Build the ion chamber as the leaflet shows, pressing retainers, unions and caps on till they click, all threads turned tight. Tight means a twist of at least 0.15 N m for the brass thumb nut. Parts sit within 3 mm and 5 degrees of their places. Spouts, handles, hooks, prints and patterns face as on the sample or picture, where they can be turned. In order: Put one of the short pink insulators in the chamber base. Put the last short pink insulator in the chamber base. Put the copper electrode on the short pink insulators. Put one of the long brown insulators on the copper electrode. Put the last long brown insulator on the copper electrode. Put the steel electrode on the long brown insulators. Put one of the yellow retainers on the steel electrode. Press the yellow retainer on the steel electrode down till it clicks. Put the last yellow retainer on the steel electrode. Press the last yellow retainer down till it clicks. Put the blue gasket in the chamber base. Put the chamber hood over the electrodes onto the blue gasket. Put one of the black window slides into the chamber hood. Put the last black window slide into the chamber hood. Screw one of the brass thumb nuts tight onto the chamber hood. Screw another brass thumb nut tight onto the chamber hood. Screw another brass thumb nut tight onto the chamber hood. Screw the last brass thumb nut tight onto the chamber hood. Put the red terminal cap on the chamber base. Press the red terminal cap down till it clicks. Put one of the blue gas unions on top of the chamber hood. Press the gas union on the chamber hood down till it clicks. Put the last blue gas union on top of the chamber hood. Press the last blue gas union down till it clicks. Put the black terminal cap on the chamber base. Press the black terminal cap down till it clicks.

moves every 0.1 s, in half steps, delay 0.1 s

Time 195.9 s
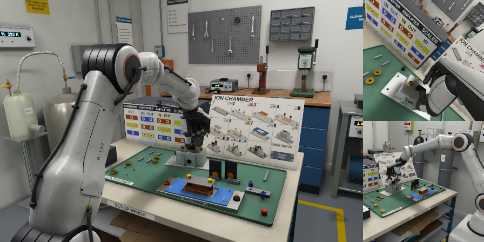C515 R505597508500600501530499595011t524544655i525589656m509562605r486557594l470556584e462507382

R500520496
R501510497
hold
R499498498
R499498498t500502500i500497500
Rt500504500i500495500
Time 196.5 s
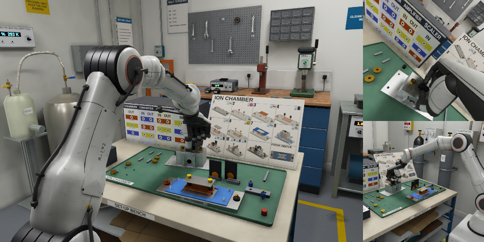C515 R505601508500600501530499595011t524544655i525589656m509562605r486557594l470556584e462507383

Ri501495500
Rt500504500i501495500
Ri501495500
Rt500503500i500495500
Rt500503500i500499500
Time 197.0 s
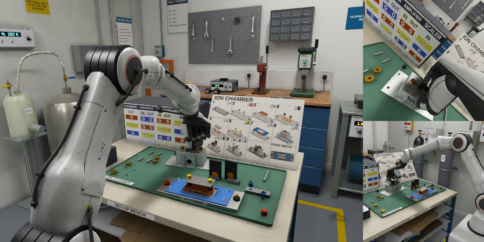C515 R505601508501600501530499595002t524549655i526583657m509562605r486557594l470556584e462507383

Rt500500499i500499499
Rt501507496i502492496m500500498r500500498l500500499
Rt502515492i503484491m500500495r500500496l500500496
Rt503520489i504480488r500500496l501500496
Rm500500495r500500496l501501496
Rt503521490i504480489m500500496r500500496l501501497
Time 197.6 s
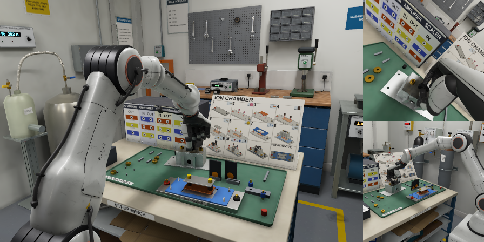C515 R505601508501600501530499595000t524551654i526580656m509562600r486557590l470556580e462507383

Rm500500496r500500496l501501497
Rm500500496r500501496l500501497
R499496498m500500496r500501496l500501497
R499488498m500500496r499501496l500501497
R499476498m500500496r499501496l500501497
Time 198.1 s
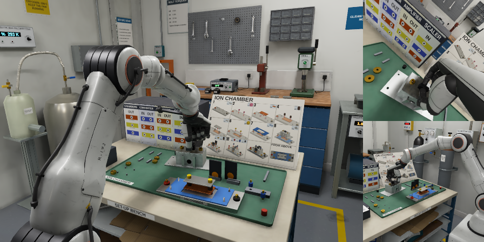C515 R505601508501600501531499595000t525551655i527580657m509562594r486558583l470558575e462507383

R501456497
R500442496i503480487m500501497r500502498l500501498
R501428487
R502426473500502500500
R504430457i502480487m500501500r499502499
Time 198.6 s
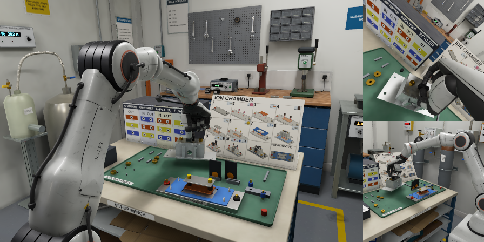C515 R505588506501600501531499595000t524552654i529580657m509563589r486560580l469560572e461505379

R505444444500502500500
R506456435498504501500
R505466429498504501500
R507476423498504501500
R508480419498504501500
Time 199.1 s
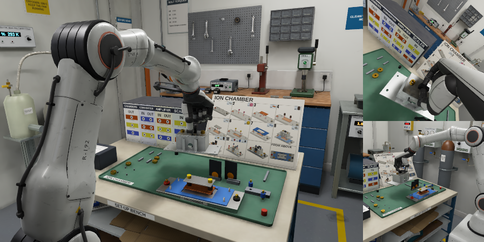C515 R506576490501600502534498594000t523552655i526580657m509564589r485561579l469560572e457497365

R506486420498504501500
R506490420498504501500
R506492420498504501500
R506492420498504501500
R506496420498506501500
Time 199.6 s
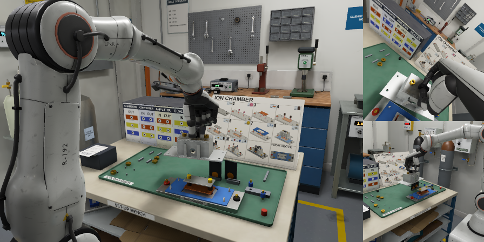C515 R508574468501600502538497593000t523552655i526580657m509564589r485561579l469560572e450492348

R506500420
R506506420496504502500
R505512424496504502500
R505524439
R504530462497502499500
